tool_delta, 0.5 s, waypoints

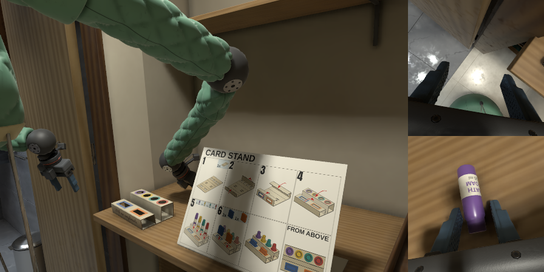R -40 445 1173, 51 76 41, 62 0 -78, 39. L -535 356 1034, 11 93 36, 96 0 -29, 71. Base. Camera 464, -1 18 98, 100 6 0

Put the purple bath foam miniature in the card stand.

R499500501500504500500 L500500500500500500500
